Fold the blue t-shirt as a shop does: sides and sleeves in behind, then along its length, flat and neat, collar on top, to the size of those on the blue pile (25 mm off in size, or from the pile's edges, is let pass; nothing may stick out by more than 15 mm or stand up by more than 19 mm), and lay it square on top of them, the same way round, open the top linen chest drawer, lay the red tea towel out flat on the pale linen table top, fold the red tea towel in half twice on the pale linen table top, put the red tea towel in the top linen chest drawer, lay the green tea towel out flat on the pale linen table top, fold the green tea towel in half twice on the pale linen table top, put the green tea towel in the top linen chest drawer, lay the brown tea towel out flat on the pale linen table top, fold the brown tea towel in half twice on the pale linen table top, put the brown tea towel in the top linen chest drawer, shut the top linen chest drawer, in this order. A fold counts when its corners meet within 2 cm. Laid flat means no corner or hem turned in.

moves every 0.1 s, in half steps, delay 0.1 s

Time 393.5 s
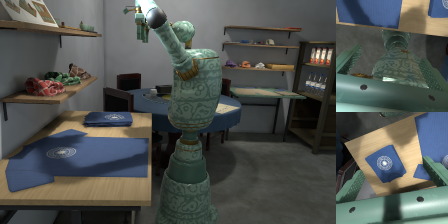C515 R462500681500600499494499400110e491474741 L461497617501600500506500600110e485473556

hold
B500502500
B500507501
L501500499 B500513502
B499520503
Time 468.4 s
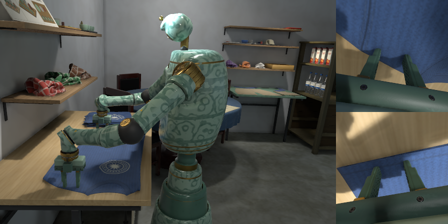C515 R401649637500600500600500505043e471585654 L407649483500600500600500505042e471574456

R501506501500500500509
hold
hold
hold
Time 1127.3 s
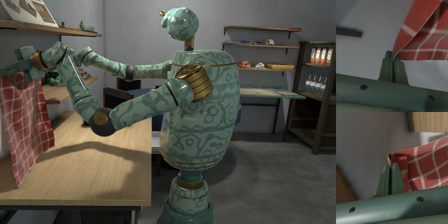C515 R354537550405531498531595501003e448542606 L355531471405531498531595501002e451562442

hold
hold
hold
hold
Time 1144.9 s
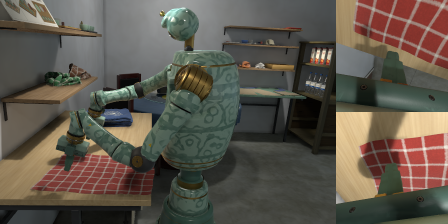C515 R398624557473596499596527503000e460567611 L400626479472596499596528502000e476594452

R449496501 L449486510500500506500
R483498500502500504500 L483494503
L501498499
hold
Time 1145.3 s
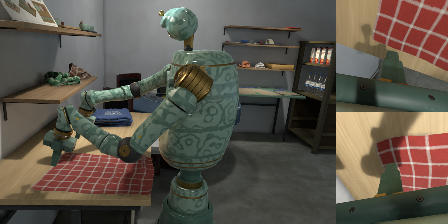C515 R389623557469595500595531502000e457567608 L391623481469595499595531502000e471590453

hold
hold
hold
L503500500
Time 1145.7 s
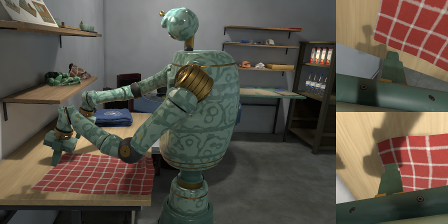C515 R389623557469595500595531502000e458567608 L391623481469595499595531502000e471591453

hold
hold
L500500500
hold
R490520499499500501500 L487520502
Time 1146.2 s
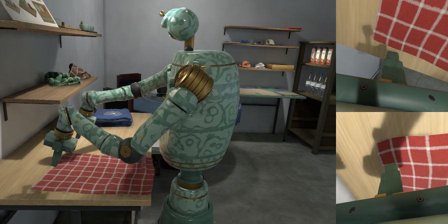C515 R389623557469595500595531502000e458567608 L391624481469595499595531502000e471591453

R473554499499500504500 L462554505500500503500
R462576500500500506500 L446576507500500506500
R460576498500500506500 L446576507500500508500
R469566498500500508500 L458562504500500508500
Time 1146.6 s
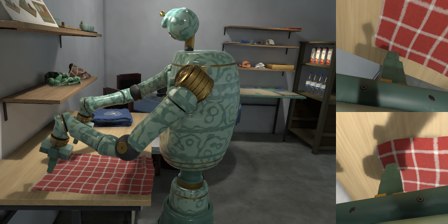C515 R384635557467594499594533502000e457572601 L383636482467594499594533502000e466586454

R479550499500500508500 L470548502500500508500
R486536500499500507500 L482534502500500508500
R493528502 L493528502
R497520500500500503500 L496520502
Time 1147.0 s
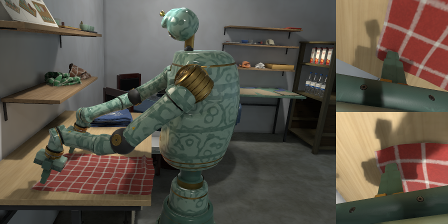C515 R379645557463593499593537502000e457575596 L377646482463593499593537502000e464583457

R497512500 L499512501
R497506500 L497506500
R494502500 L497502500
R492500500 L494502500
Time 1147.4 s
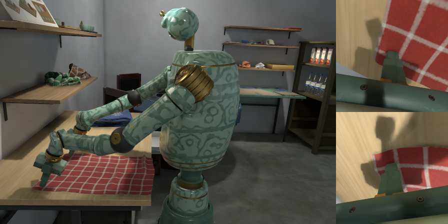C515 R379648557463593499593537502000e457575594 L377648482462593499592538502000e463583457

R487500499 L492502500
R487498499 L492502500
R487498499 L492502500
R489500500 L492502500
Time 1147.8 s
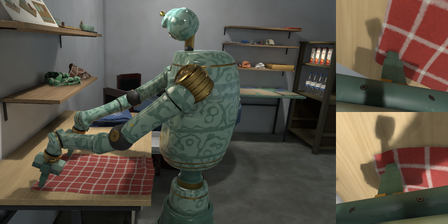C515 R376648557462593499593538502000e456575592 L375648482462593499593538502000e461580459

R493500499 L493502499
R497492500 L497494497
R500480500 L500482500
R504468501 L506470500501500499500
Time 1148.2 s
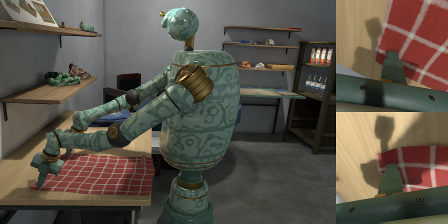C515 R375647557463593499593537502000e455574592 L374647482462593499593538502000e461580459

R510460501500500497500 L511462500500500497500
R518456501500500494500 L521458498500500494500
R527456501500500494500 L531456496
R537454502501500496500 L542454496500500494500
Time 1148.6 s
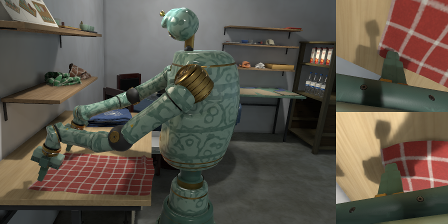C515 R377639557465593499593535502000e456572598 L377639482464593499593536502000e464584455

R545450502500500494500 L552450497500500494500
R552444500500500494500 L559446496500500494500
R559442501500500494500 L568444493500500494500
R551454502500500494500 L556454493
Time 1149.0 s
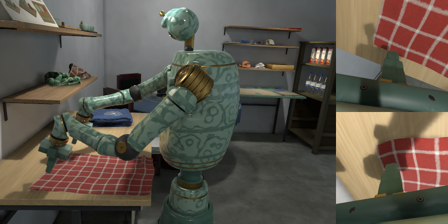C515 R387628557467594499594533502000e459569608 L388628481467594499594533502000e472591452

R527478501 L530476498500500497500
hold
hold
hold
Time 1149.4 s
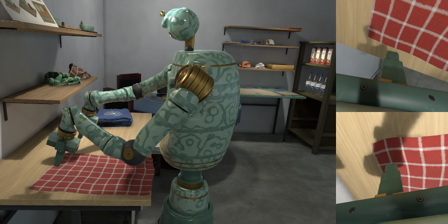C515 R392623557469595499595531502000e459569610 L393624481469595499595531502000e473592453

hold
hold
R501498499 L501498501
hold
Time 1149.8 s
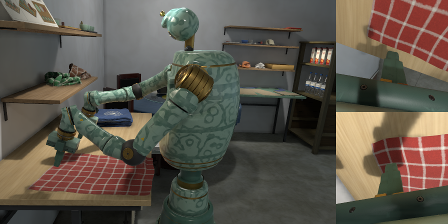C515 R392623557469595499595531502000e459569610 L394624481469595499595531502000e473592453

R503498500 L503498500
R503500500
hold
Le496494490
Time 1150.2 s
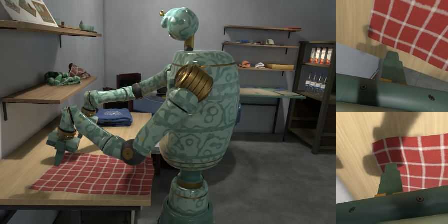C515 R392623557469595499595531502000e459569610 L394623481469595499595531502000e474592453

L500498500e486486468
Le477476445
Le473468438
Le470460439
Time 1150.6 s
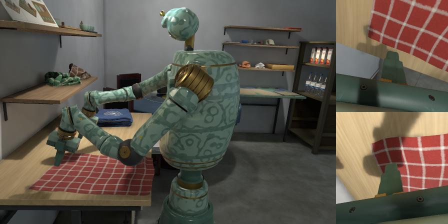C515 R392624557469595499595531502000e459569610 L394623481469595499595531502000e470588444

Le469452443
L500498500e469448448
Le469444454
Le469442460
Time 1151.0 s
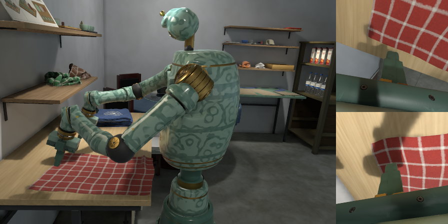C515 R392623557469595499595531502000e459568609 L394623481469595499595531502000e463577433

Le469440465
Le472442474
L501496499
Le493482493
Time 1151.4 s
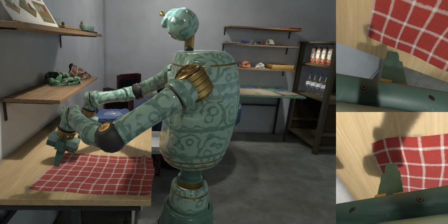C515 R392623557469595499595531502000e459568610 L394624481469595499595531502000e458567427

hold
hold
hold
B495500500
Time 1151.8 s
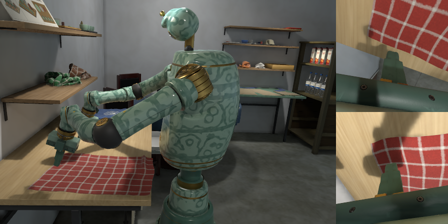C515 R392623557469595499595531502000e459569609 L394623481469595499595531502000e458566427

B484499500
B469498500
B456497500
B447497499
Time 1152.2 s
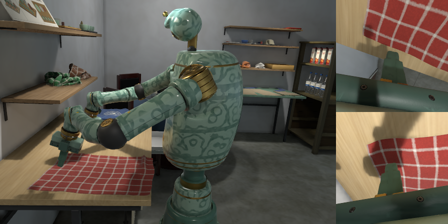C515 R401624558470595499595530502000e471569610 L402624482470595499595530502000e470566428

B442497499
B440496500
B442496500
B449497499
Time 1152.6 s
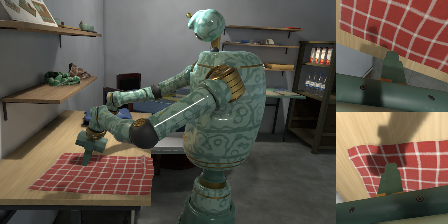C515 R426623560469595499595531502000e496569613 L427623484469595499595531502000e494566430

B460498499
B473498500
hold
L497502500
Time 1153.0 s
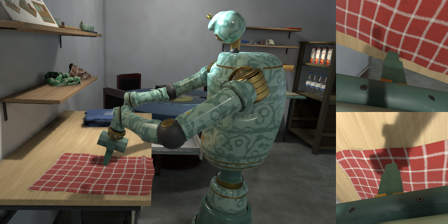C515 R441623561469595499595531502000e508569614 L443623485469595499595531502000e506566431

hold
hold
hold
hold
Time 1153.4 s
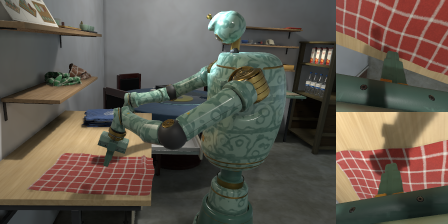C515 R441623561469595499595531502000e508569614 L442623485469595500595531502000e506566431

hold
hold
hold
hold
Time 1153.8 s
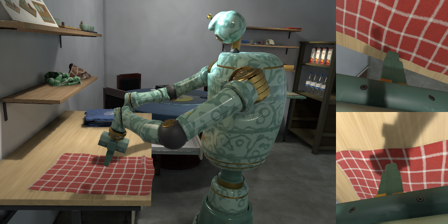C515 R441623561469595499595531502000e508569614 L442623485469595500595531502000e506566431

R524508498500500511510 L524508495499500513510
R547518495499500524519 L545518490499500524519
R561520491499500530500 L559522487499500530500
R561518491499500530510 L559520487499500530510
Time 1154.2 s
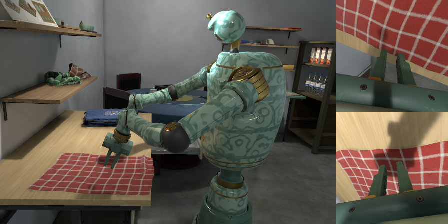C515 R447626561459591499591541502019e515573620 L448626484459591499591541502019e512570424

R556520493499500530500 L558522489499500530500
R554520493499500530510 L555522489499500530510
R556520493499500530500 L558522489499500530500
R558518491498500528509 L558520489498500528509
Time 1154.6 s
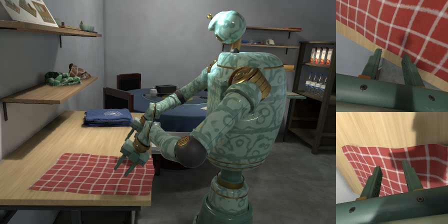C515 R458630559440580499580560502039e525579625 L460630482440580499580560502039e524577416

R558520494501500528500 L556520487498500528500
R558520494501500528510 L556520487499500530510
R558518494499500530500 L558518489499500530500
R554516493501500528500e544524500 L555518489499500527500
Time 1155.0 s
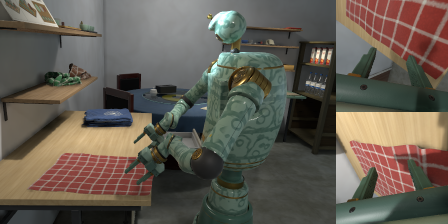C515 R471634558425566498566575501058e537586626 L472634479425566499566575501058e535583412

R535510495499500518500 L537512493499500518500
hold
hold
hold
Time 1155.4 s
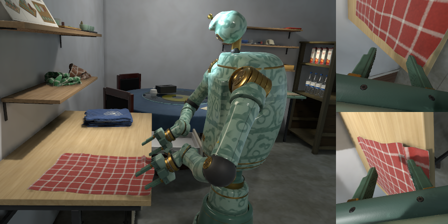C515 R477636557418557498557582501058e540587626 L479636478418557498557582501058e539585412

hold
hold
R526506505500500500506 L523506499500500500506
R548514507500500500512 L545512499500500500512e518508495
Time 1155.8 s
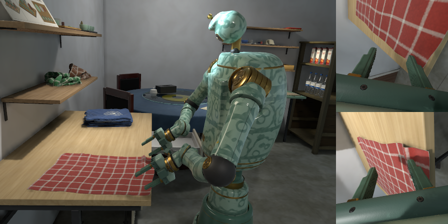C515 R477636557418557498557582501062e541588627 L479636478418557498557582501058e540585412

R551518507 L550518500
R537522505 L534522499
R517530502 L514532500
R506540500 L504538501
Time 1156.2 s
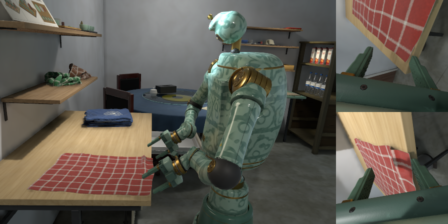C515 R486640559418557498557582501070e546589628 L487640478418557498557582501070e543587412

R501544499e497508486 L500544500
R500546500e494508486 L500546500
R500542500e497508486 L500542500
R503538500 L500536500
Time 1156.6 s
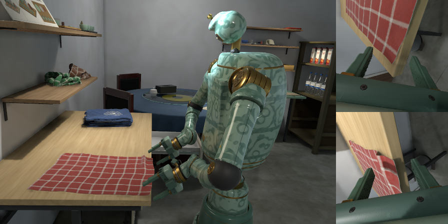C515 R486650559418557498557582501070e545591625 L487650478418557498557582501070e544589415

R501528501501500499500 L500528500
R501520501 L501520499
R500512500 L501512499
R500508500 L500508500
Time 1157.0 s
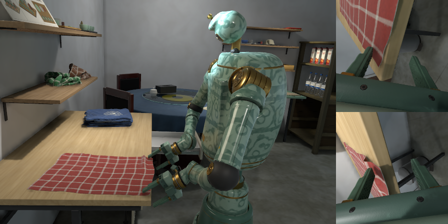C515 R487656559418557498557582502070e546592623 L487656478418557498557582501070e544590416

hold
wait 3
R500502500
R499502501
hold
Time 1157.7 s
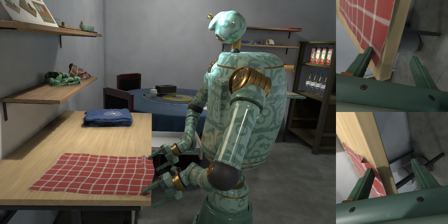C515 R486656559418557498557582502070e546592623 L487656478418557498557582501070e544591416

hold
R499504501
R500506500500500500495 L503502500500500497494
R501504501 L504502501
R507504501500500497493 L508500500500500497492
R507502501 L511500500
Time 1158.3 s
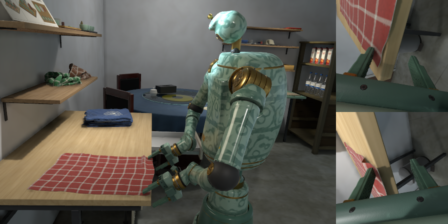C515 R486655559417555498555583502062e546592623 L487655478417556498556583501061e544591416

R508504500500500494493 L513502501500500497493
R508502500 L510500501
R510504501498500496493 L511502500501500496493
R508502500 L510500498
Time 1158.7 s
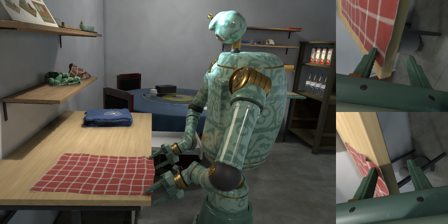C515 R487654559417556498556583502052e546592624 L489654478417556498556583501051e545591416

R510504501501500496492 L513502498501500496493
R508502500 L511500500500500497500
R510506501 L511504500
R506506500498500496500 L507504498
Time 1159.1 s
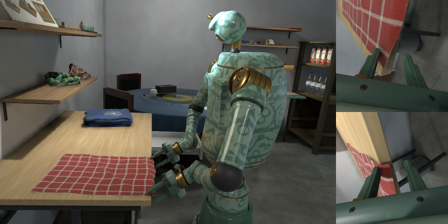C515 R488654559417556498556583502045e547592624 L491653478417556498556583501045e546591415

hold
hold
hold
hold
R503504500500500497492 L503502500500500497492
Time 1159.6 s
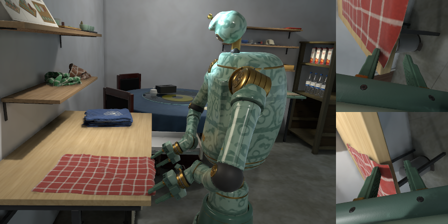C515 R488654559417556498556583501045e547592624 L491653478417556498556583501045e546591415

R503502500 L501500499
R500502500501500496492 L500500500500500497488
R494492500 L499498499e490496499
R494492500499500499493 L500500500501500496491
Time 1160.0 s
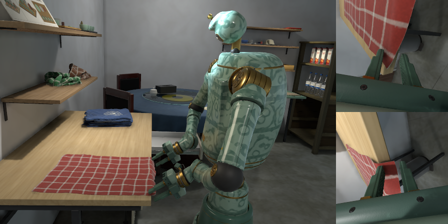C515 R488653559418557498557582502029e547592624 L491652478417556498556583501031e546590415

R494492500 L499498499
R496492499500500500495 L500500500501500496493
R496492499 L500498500
R497490500500500500494 L501498499500500497493
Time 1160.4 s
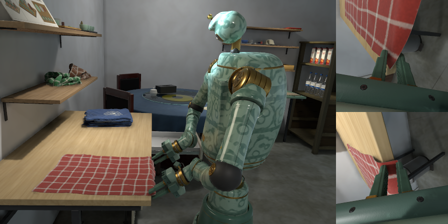C515 R487652559418557498557582501017e547591625 L490650478417556499556583501018e545589414

R499490501 L501494499
R500490500500500500497 L501496499500500497496
R499490499 L500494500
R499490499500500500494 L500492500
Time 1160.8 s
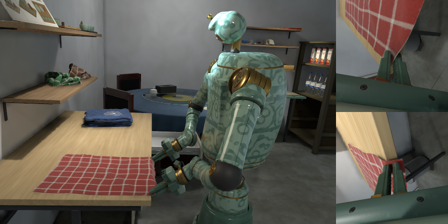C515 R487650559418558498558582501006e546591625 L490649478418557499557582501007e545589413

R497490500 L497490500500500500495
R497490500 L496490499
R497492500 L497494500
R497494500 L497494500
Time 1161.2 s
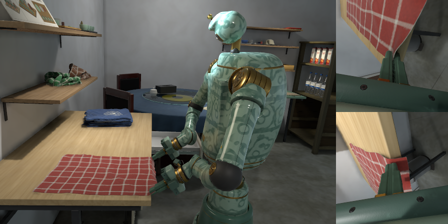C515 R486648559418558498558582501000e546590626 L489647478418557499557582501002e545588413

R497494500 L497494500
Re492496500 L499494499
R500496500
hold
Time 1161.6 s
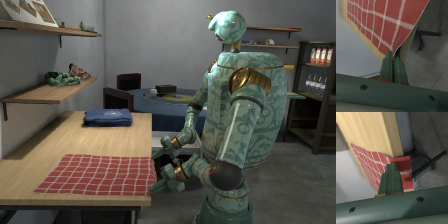C515 R486647559418557498557582501000e545590626 L489646478418557499557582501002e544588413

hold
hold
R521494504500500508510
R541488506500500514520
R544488506500502517500
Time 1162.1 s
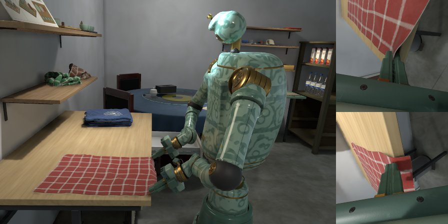C515 R489646559416555498555584501020e549590627 L489646478418557499557582501002e544588413

R531492505499502516511
R517502502499500516500
R506512503500500514512
R501520501499500513500
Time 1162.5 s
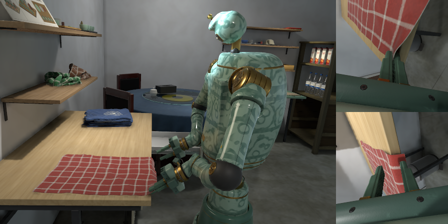C515 R494645560411545498545590501043e553592627 L489646478418557499557582501002e544588413

R501524501500500511511
R501524501500500511500
R500520503500500511500
R490512502500500508500
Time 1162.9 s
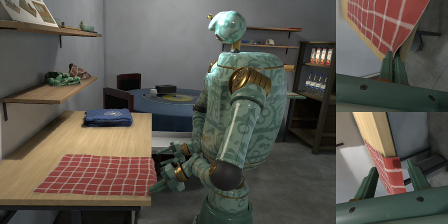C515 R494650560407536498536593501054e554594624 L489646478418557499557582501002e544588413

R479506499
R465502500e474498495
R458502501500500500503
R469500501
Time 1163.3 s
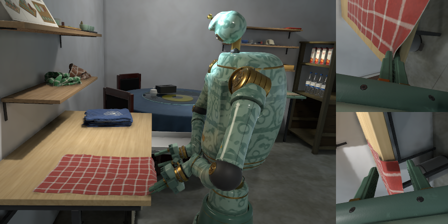C515 R489651561406534498534594501054e550594622 L489646478418557499557582501002e544588413

hold
hold
R500500500
hold
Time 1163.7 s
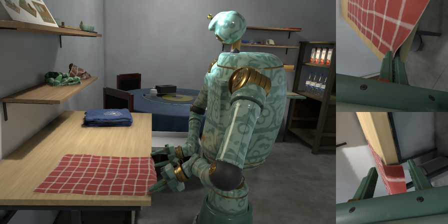C515 R486651561406534498534594501057e549594622 L489646478418557499557582501002e544588413

hold
hold
R503496500500500500492
R503492500500500500484
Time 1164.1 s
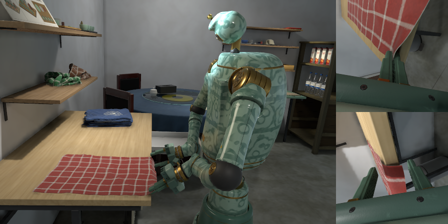C515 R486651560406534498534594501050e549594622 L489646478418557499557582501002e544588413

R503490500
R503492500500500500493
R503492500
R503492500500500500492
